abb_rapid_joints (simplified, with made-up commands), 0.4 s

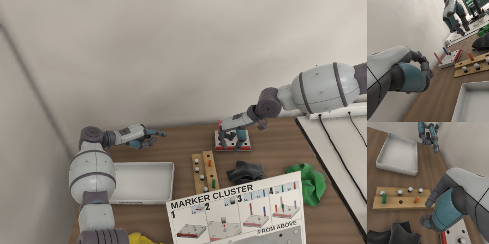R joints 105 39 -119 96 91 -25 5, 694 -67 145, -10 7 -99, 62 78 -1, 10, tips 21 37 153, 23 80 155, 9 54 92. L joints 55 26 -16 54 96 -77 -83, 824 249 121, 16 -47 -87, -27 83 -49, 0, tips 44 -96 117, 40 -136 150, 8 -50 80. Torso joints 531. Base. Camera 28 240 931, 73 -14 -66, -24 -97 -6
T_ROB_R: MoveAbsJ [105.4,39.5,-119.0,96.2,91.5,-24.6,5.0], v10, fine, tool0;
T_ROB_R: g_MoveTo 10.0;
T_ROB_R: Set_thumb [21.2,36.5,153.4];
T_ROB_R: Set_index [23.1,79.6,155.0];
T_ROB_R: Set_middle [9.0,54.3,92.3];
T_ROB_L: MoveAbsJ [54.7,26.0,-15.8,54.3,95.5,-76.6,-83.0], v10, fine, tool0;
T_ROB_L: g_MoveTo 0.0;
T_ROB_L: Set_thumb [44.1,-95.5,117.1];
T_ROB_L: Set_index [39.8,-136.4,149.5];
T_ROB_L: Set_middle [7.7,-50.0,80.1];
Set_torso [531.0];
Set_base [0.0,0.0,0.0];

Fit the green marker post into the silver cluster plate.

T_ROB_R: MoveAbsJ [103.0,37.1,-116.5,99.2,95.3,-25.9,-1.2], v200, fine, tool0;
T_ROB_R: g_MoveTo 10.1;
T_ROB_R: Set_thumb [20.7,36.2,153.5];
T_ROB_R: Set_index [22.5,79.6,155.0];
T_ROB_R: Set_middle [8.9,54.3,91.8];
T_ROB_L: MoveAbsJ [54.7,26.1,-15.8,54.5,95.5,-76.6,-82.9], v10, fine, tool0;
T_ROB_L: Set_thumb [44.0,-95.4,117.1];
T_ROB_L: Set_index [39.7,-136.2,149.6];
T_ROB_L: Set_middle [7.7,-50.0,80.0];
Set_torso [530.2];
